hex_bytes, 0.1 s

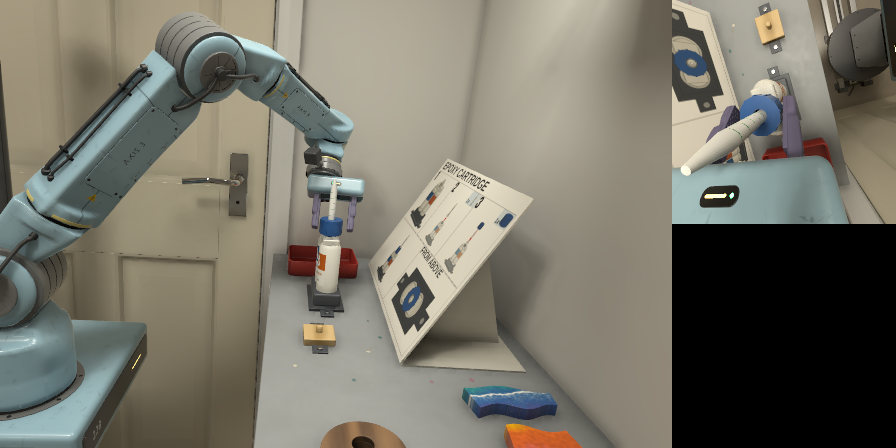R -12 220 820, -2 81 -59, -100 -1 2, 52. Camera 1222, 2 26 97, 100 -9 0

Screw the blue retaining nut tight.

8277F88209477FA644471
